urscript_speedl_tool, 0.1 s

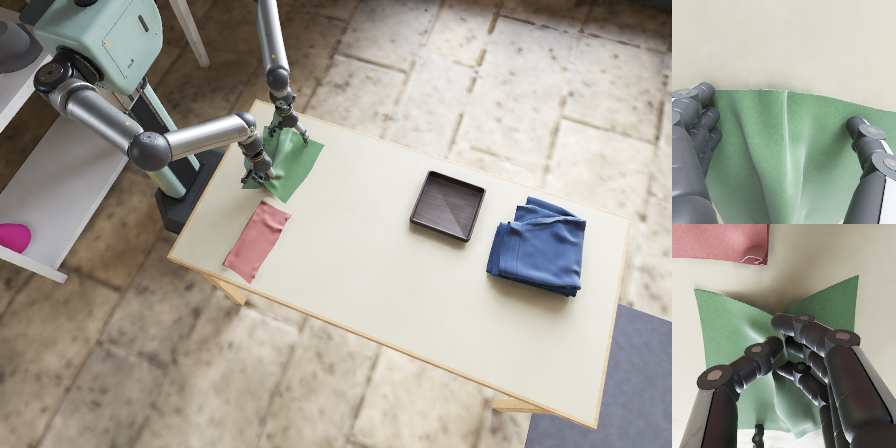R -306 1380 745, -1 100 0, -93 0 36, 0, tips 0 -10 144, 23 -1 144, 0 8 148, -23 -3 144. L -227 1426 953, 0 100 0, 93 0 -36, 115, tips 0 67 145, 23 -66 146, 0 -66 147, -23 -67 146. Base. Camera 1443, -3 93 38, 100 3 0

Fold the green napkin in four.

speedl(in_tool([0.000, 0.000, 0.000, 0.00, 0.00, 0.00]), a=5) # right
rq_move(255) # right
set_thumb([0.000, 0.000, 0.000]) # right
set_index([0.000, 0.000, 0.000]) # right
set_middle([0.000, 0.000, 0.000]) # right
set_ring([0.000, 0.000, 0.000]) # right
speedl(in_tool([0.000, 0.000, 0.000, 0.00, 0.00, 0.00]), a=5) # left
rq_move(24) # left
set_thumb([0.000, 0.011, -0.010]) # left
set_index([0.000, 0.000, 0.000]) # left
set_middle([0.000, 0.000, 0.000]) # left
set_ring([0.000, 0.000, 0.000]) # left
set_base([0.000, 0.000, 0.00])
